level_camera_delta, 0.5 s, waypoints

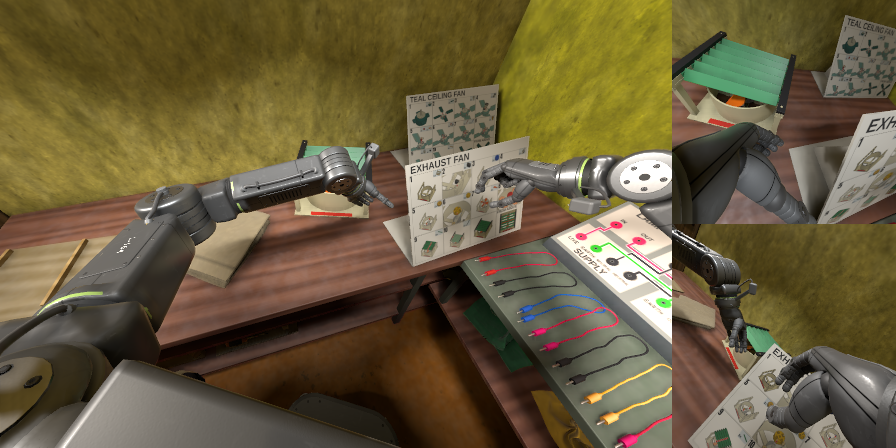R 311 328 362, -27 94 20, -47 -31 82, 25, tips 13 20 104, 20 58 105, 6 58 105, -9 34 55, -18 33 50. L 114 426 454, 78 62 -8, 30 -48 -82, 81, tips 12 11 103, 17 -89 104, 3 -90 105, -10 -90 102, -24 -88 85. Base. Head 14 49. Camera 1417, 0 75 66, 100 0 0

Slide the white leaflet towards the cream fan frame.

R496498500500500500499t500501500i500500500m500500500r500500500l499500499 L496500500500500499500t500499500i500500500m500500500r500500500l500500500 B503474499 E500500
